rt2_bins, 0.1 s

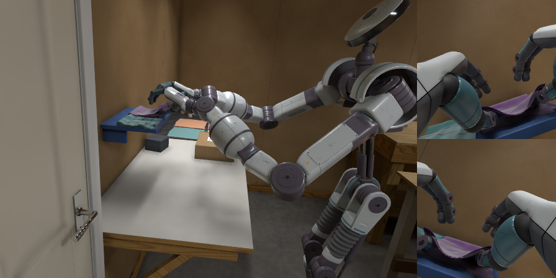R 914 -106 1217, 74 38 -55, 60 -1 80, 41, tips 21 27 153, 30 89 154, 5 88 155. L 903 -2 1213, 74 -37 -56, -61 0 -79, 40, tips 22 -27 153, 30 -88 154, 6 -88 154. Base. Camera 600 1290 1509, 5 -95 -32, -99 -7 7

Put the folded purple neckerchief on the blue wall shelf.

0 127 128 129 128 128 128 168 128 128 128 128 128 128 128 128 128 128 128 129 128 128 128 169 128 128 128 128 128 128 128 128 128 128 128 128
